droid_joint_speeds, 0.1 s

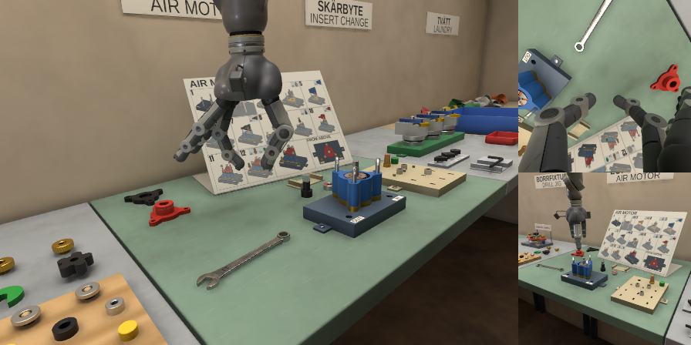R joints 14 55 31 98 -56 44 -9, 624 97 115, 4 0 -100, 76 65 3, 30, tips 0 -27 176, 30 125 157, 0 26 178, -30 124 157. Torso joints 937. Base. Camera 180 424 250, 76 -58 -28, -62 -78 -7

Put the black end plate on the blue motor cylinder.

[-0.25, 0.54, 0.19, -0.95, -0.13, 0.62, -1.45, 0.76, 0.000, 0.000, 0.000, 0.000, 0.000, 0.000, 0.000, 0.000, 0.000, 0.000, 0.000, 0.000, -0.001, 0.000, 0.000, 0.00]
